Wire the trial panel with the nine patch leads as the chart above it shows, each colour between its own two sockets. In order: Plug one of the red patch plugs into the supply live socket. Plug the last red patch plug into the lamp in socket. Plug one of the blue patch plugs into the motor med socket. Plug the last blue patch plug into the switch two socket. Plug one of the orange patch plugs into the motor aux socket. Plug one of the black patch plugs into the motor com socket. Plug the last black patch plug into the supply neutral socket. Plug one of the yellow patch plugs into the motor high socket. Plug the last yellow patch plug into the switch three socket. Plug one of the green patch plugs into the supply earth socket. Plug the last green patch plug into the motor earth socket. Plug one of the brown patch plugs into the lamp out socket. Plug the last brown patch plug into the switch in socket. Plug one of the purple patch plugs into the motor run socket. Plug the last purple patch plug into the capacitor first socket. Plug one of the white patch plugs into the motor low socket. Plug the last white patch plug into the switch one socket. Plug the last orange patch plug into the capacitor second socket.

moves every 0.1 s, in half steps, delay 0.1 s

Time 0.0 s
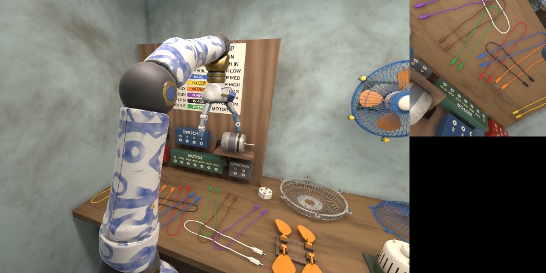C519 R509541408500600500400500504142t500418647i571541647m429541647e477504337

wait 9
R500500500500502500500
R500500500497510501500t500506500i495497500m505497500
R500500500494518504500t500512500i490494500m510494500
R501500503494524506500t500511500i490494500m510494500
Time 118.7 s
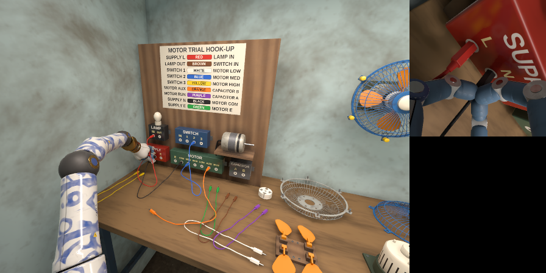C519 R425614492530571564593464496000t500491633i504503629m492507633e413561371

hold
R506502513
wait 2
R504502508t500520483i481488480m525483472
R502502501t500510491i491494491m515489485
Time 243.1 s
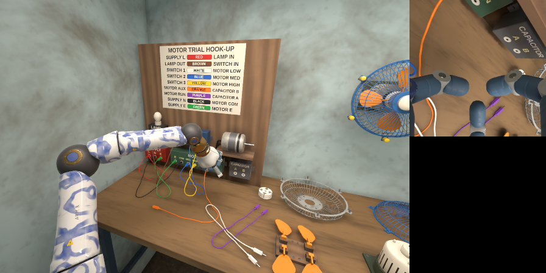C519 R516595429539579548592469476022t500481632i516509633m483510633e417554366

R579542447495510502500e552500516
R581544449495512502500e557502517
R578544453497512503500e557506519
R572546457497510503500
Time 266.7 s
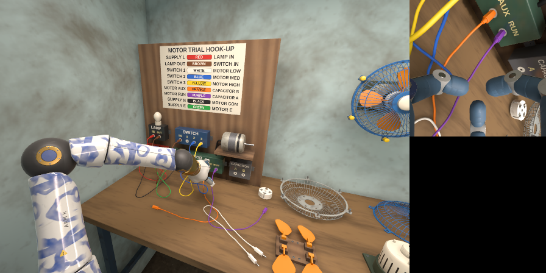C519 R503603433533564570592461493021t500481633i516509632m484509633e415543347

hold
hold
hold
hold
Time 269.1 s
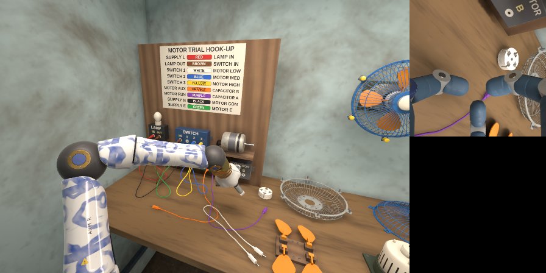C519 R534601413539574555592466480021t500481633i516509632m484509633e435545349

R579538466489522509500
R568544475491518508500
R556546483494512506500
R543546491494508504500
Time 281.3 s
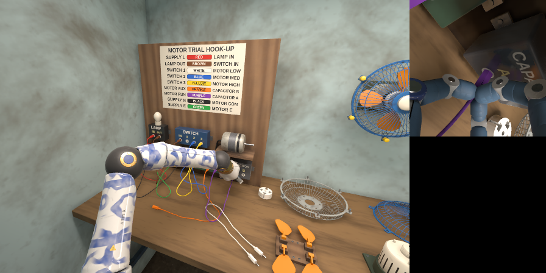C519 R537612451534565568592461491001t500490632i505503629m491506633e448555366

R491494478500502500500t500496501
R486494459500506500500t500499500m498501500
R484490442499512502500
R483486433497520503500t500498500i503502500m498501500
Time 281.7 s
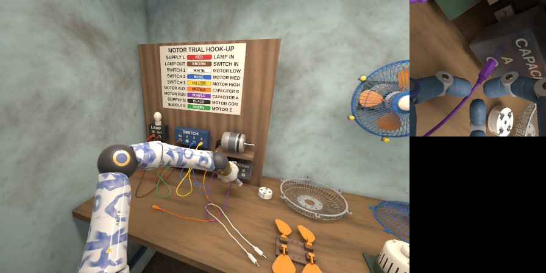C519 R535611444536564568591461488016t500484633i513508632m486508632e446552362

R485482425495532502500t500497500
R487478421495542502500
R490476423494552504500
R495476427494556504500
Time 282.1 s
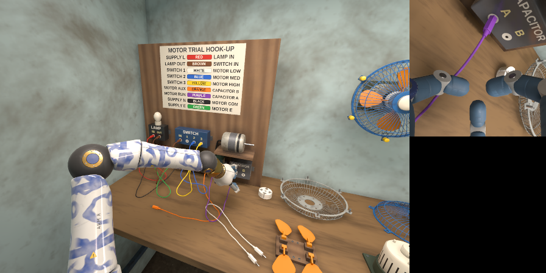C519 R532607428549567555587463467021t500481633i516509632m484509632e434549355

R499480430494560504500
R501482429494566506500
R504488434496566507500
R507492437496566507500e492584561
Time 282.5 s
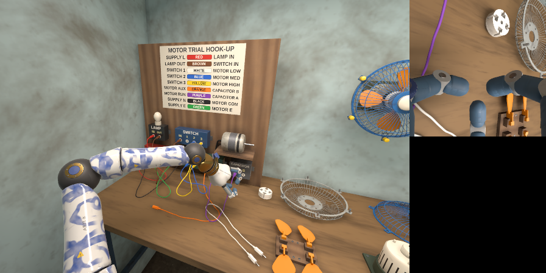C519 R532604412564572527567465434021t500481633i516509632m484509632e418564363

R509496437497568509500e513574560
R508500439499568508500e528562554
R511504438499566508500e539550547
R511510438499566508500e548534540
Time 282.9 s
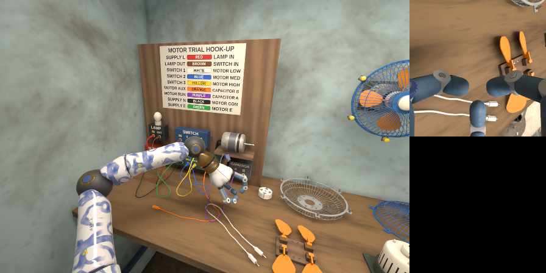C519 R534603400566575499536468413021t500481633i516509632m484509632e419578374

R515516437501566509500e552512528
R514520439504564508500e554504523
R516526442504560508500e552496516
R514532446502554505500e550500515
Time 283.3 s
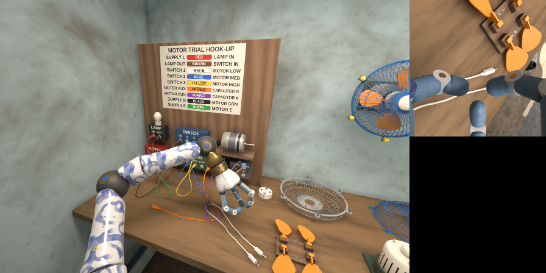C519 R536606386554580472494470405021t500481633i516509632m484509632e429582381

R515538450502544505500e542502512
R515542456503536503500e535496508
R514540467503524503500e524496504
R510534478502512501500
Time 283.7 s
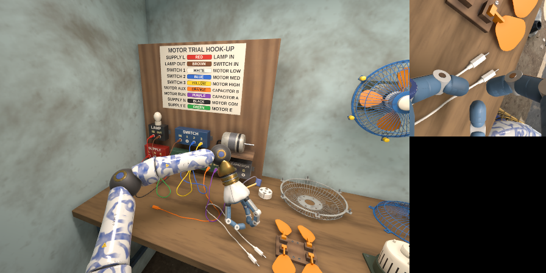C519 R539615374537582457461472412021t500481633i516509632m484509632e438582383

R506520489500504500500
hold
R500500500
hold
R500502500
R507510498
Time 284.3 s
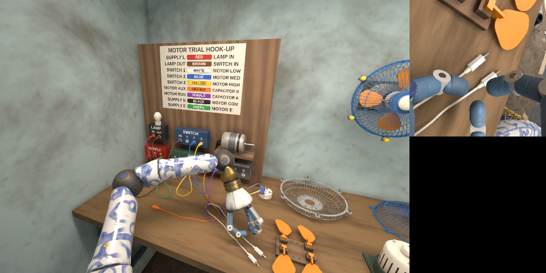C519 R540619372535583456459472413021t500481633i516509632m484509632e440583384

R513518494
R517526489502502501500
R517530487e513494500
R517532487e510484495
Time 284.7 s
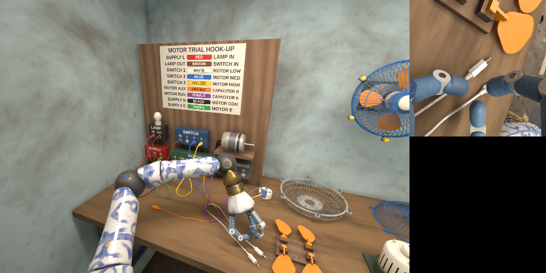C519 R542623370535583456458472414021t500481633i516509632m484509632e442584384

R512530489e508490496
R509526492
R504520495
R501514496
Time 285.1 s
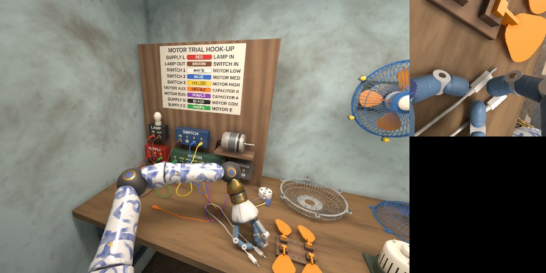C519 R545629368535583456458472414021t500481633i516509632m484509632e444582384

R500510500m499500501
R502508501m498501501
Rt500503500i498499500m500499501
Rt500505501i496498500m503498501
hold
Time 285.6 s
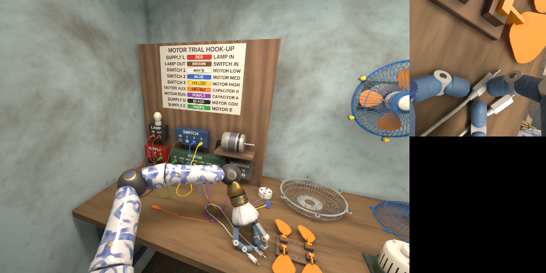C519 R545631368535583457458473414020t500482632i516509632m485510632e444583384

Rt500504500i496497500m503497500
Rt500504500i496497500m503496500
Rt500504500i496497500m503496500
Rt500504500i496498500
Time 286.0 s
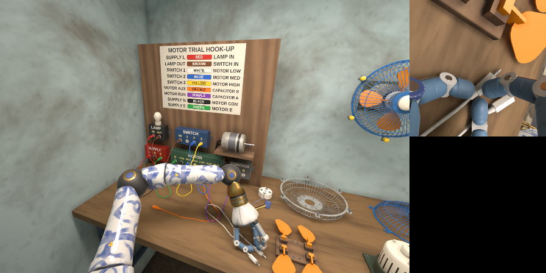C519 R545631368534583457458473414011t500488632i511506632m488509632e444583384

Rt500499500i500501500m503496500
Rt500501499i498499499m501497499
Rt500503498i495497497m504496497
R503504499t500504498i494497497m503496497
R503502499
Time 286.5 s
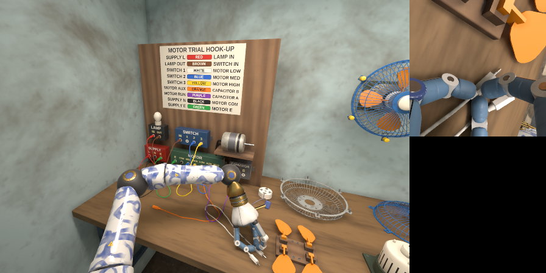C519 R545631368535583456458472414007t500489632i511506632m491507632e444583384

R503498499
R503494499
R500488500t500504497i497498499m504496497
R500480500t500503498i499499500m503496498
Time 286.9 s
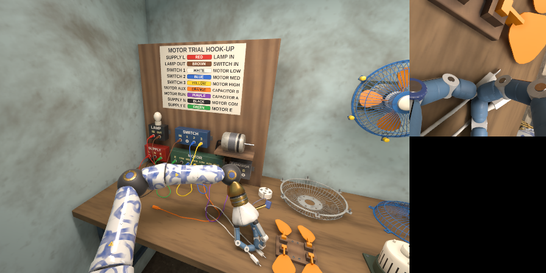C519 R546631368535583456458472414004t500489633i507504630m491507632e444583384

R500472500t500502499i501500501m502497499
R500464500i500500501
R500462500t500503499m503497498
R500474500i499500500
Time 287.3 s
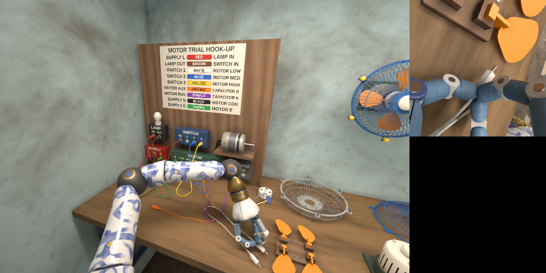C519 R546626368535583457458472414002t500490632i506504630m491506632e444580383

hold
hold
hold
R496480505498496499500t500504497i498498498m505496496
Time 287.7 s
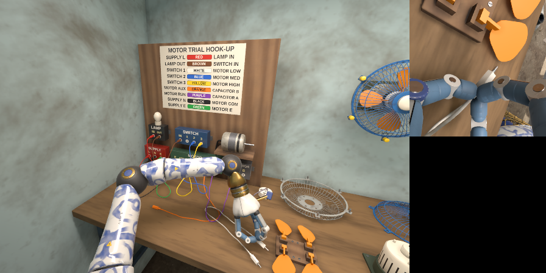C519 R545622368535583457458472414002t500491633i506504630m491507633e444579383

R490460511498490499500
R480450523500482500500t500505497i497498498
R471450536498472499500
R458454549496462499500
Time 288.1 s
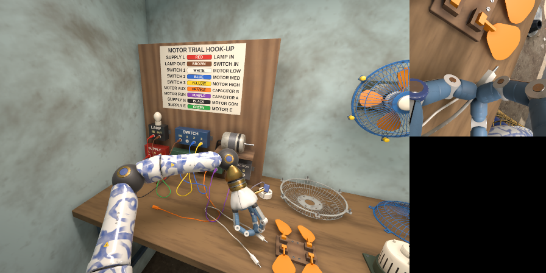C519 R543615371538583459464472411002t500491633i505504630m491507633e441576380

R451462557497454497500
R444468565497446497500
R443472569499444497500m506495495
R442480571499442497500t500506496i496497497m507494494
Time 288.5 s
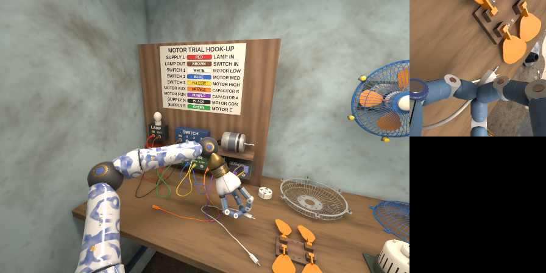C519 R534606383552581472495470405002t500491633i505504630m491507633e426570373

R443486569499442496500i495497497m508494494
R443490569499442496500
R444494572499442496500
R446498572501444496500t500507496
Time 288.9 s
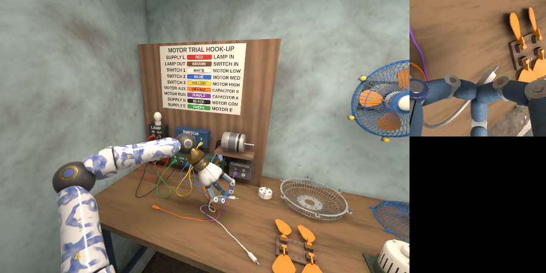C519 R521603399561579496534469411001t500491633i505504630m491507633e414565361

R446500572501444496500
R446504572501442496500
R447508575501442496500
R451510576503442497500
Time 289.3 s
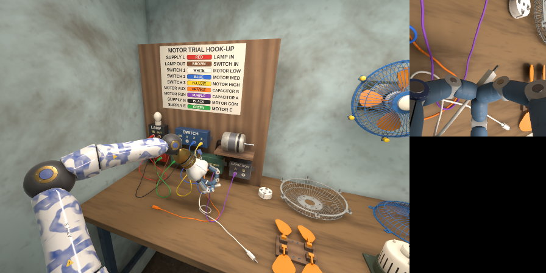C519 R511603413561577519563467430001t500491633i505504630m491507633e409558349

R451514581503442499500
R454518584503444499500
R458522587504444499500
R465524583504450499500
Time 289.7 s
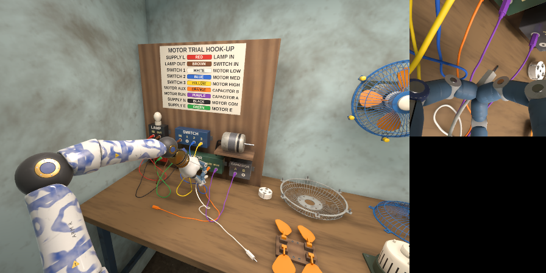C519 R499605431549575544586466462001t500491633i505504630m491507633e417549343

R475524580504458499500
R486524571504470499500
R496522562504478501500
R503522552501486503500
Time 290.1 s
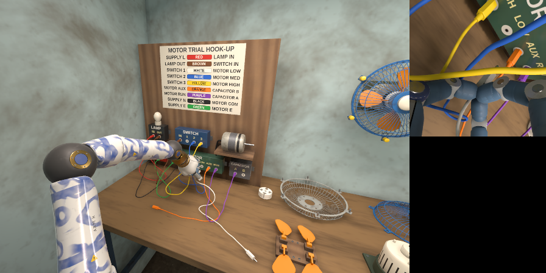C519 R491611451532573560593465493001t500491633i505504630m491507633e430545346

R510518539502492501500
R509510522
Rt500506496i496497497m507494494
Rt500505496i497497498m506494495
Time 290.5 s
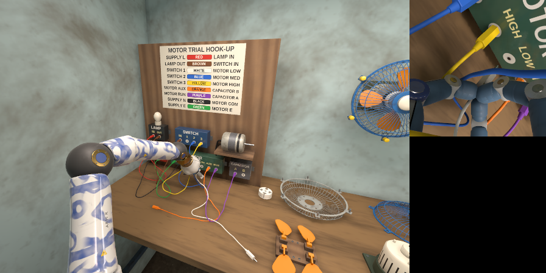C519 R492614459527573563594465500001t500491633i505504630m491507633e434548353

hold
hold
R500500500
hold
R501496504497502501500
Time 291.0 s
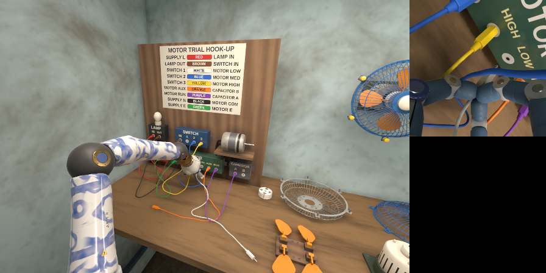C519 R492614460527573563594465500001t500491633i505504630m491507633e435547353

R502492507497504501500
R504492508
R504490508500504500500
R506494508
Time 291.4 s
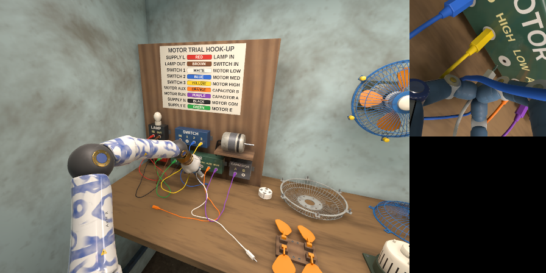C519 R492613461528573562594466499001t500491633i505504630m491507633e434549354

R503498510
R503500510
R501500509
R503500510
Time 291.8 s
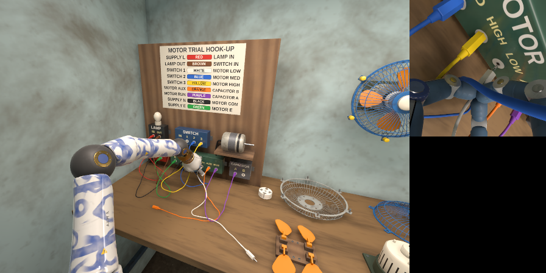C519 R493612463529574561594466497001t500491633i505504630m491507633e434550356

R506500508
R504500508
R504498508t500506496i496497498m507494495
Rt500507496i496497497m508494494
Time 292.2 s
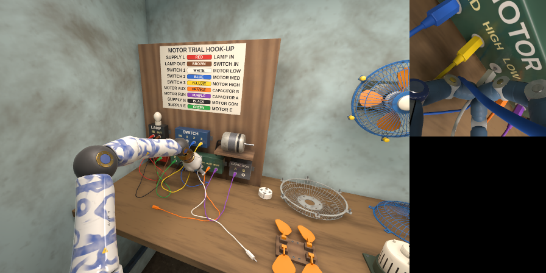C519 R494612464529574561594466497001t500491633i505503630m491507633e434551358

Rt500507495i495496496m509493493
hold
hold
hold
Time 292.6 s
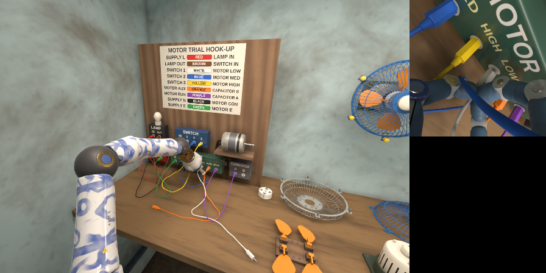C519 R494612465529574561594466497001t500491633i505503630m491506633e434552358

Rt500513490i488493490m515490486
R501498503t500519484i481488480m523485476
R502498505503500499500t500522480i477486474m526483469
R504500508
R503500510t500523480m527483469
R504500512503500499500
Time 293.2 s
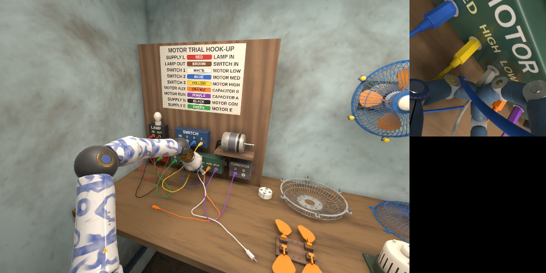C519 R494612465529573562594465497000t500491633i504503630m491507633e434552358

R504500512
R504500512
R506500513
R507500515
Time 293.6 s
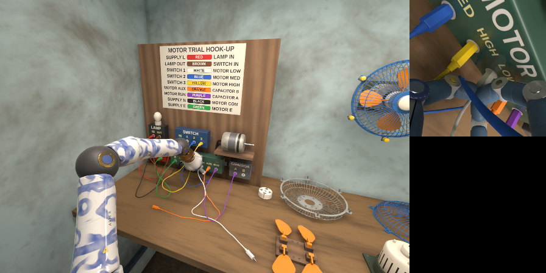C519 R494612466529572563594465497000t500491633i503503629m491507633e434552359

hold
hold
R506500519
R508498520
R508498520
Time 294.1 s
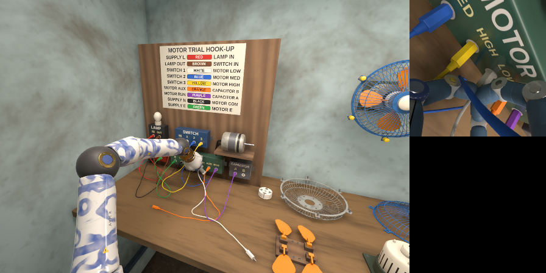C519 R494612466529573562594465497000t500491633i503503629m491506633e435553360

hold
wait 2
R505498510t500521482i482488479m526484472
R501500503t500511490i492494491m516490485
R500500500t500498497i505502501m502498496
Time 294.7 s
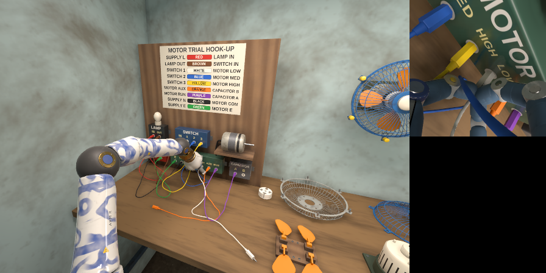C519 R494612466529573563594465497000t500491633i503503629m491506633e435552359

R500500500t500494499i511505503m496501499
R501498498t500493500m495502500
R498494495t500493501i507504503m494502500
R496484482500504500500t500495502m497501501
